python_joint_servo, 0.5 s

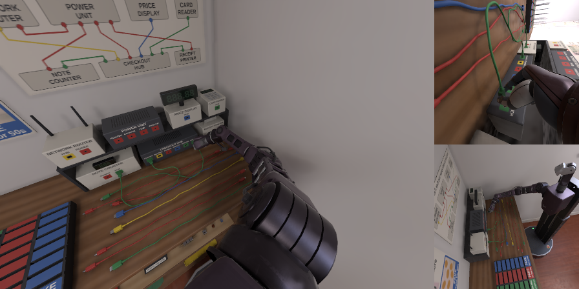R joints 17 51 -8 62 100 -49 -125, 537 -445 43, 66 -24 -71, 34 94 0, 5, tips 14 27 104, 13 51 106, 6 38 52, -9 36 47, -18 35 43. Torso joints 699. Base. Head -52 45. Camera 101 -68 622, 43 -56 -71, -79 -61 0
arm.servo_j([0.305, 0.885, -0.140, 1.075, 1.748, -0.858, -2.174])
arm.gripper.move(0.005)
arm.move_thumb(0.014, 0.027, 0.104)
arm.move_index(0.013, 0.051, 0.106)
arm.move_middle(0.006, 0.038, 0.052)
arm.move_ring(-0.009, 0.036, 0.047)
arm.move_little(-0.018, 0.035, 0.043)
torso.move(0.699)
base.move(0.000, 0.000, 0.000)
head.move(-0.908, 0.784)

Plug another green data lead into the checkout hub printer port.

arm.servo_j([0.432, 0.865, -0.178, 0.939, 1.743, -0.959, -2.260])
arm.gripper.move(0.000)
arm.move_thumb(0.014, 0.037, 0.101)
arm.move_index(0.015, 0.040, 0.103)
head.move(-0.906, 0.784)
